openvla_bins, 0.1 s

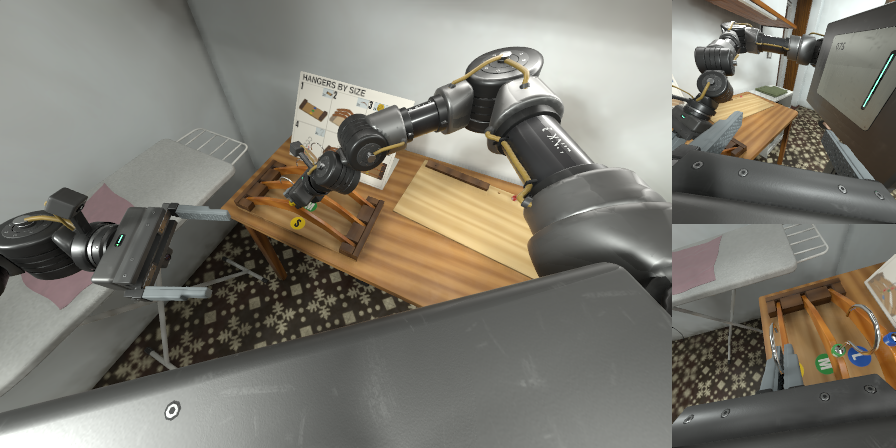R -128 -86 619, -63 8 77, 48 -74 47, 3. L -183 39 329, 99 5 11, 1 87 -48, 110. Base. Camera 646, 0 -54 -84

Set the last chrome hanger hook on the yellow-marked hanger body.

128 128 128 128 128 128 33 128 128 128 128 128 128 255 128 128 128
